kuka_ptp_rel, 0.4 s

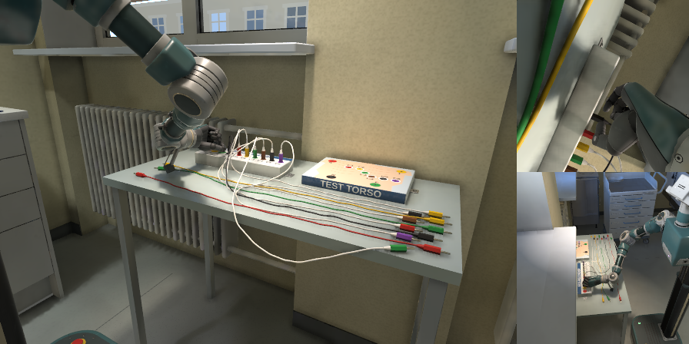R joints 38 33 -88 86 -40 -71 34, 587 -162 63, 63 -73 -27, 76 65 1, 10, tips 17 29 107, 18 65 107, 7 44 72, -10 41 62, -22 39 56. Torso joints 777. Base. Camera -287 -780 338, 82 47 -32, 49 -87 1

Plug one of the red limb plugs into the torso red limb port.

PTP_REL {A1 1.45, A2 2.83, A3 3.73, A4 15.69, A5 12.48, A6 -4.87, A7 -7.20}
SET_middle({middle_x 0.0, middle_y -0.8, middle_z 1.4})
SET_ring({ring_x 0.1, ring_y -0.7, ring_z 4.0})
SET_little({little_x 0.4, little_y 0.3, little_z 1.6})
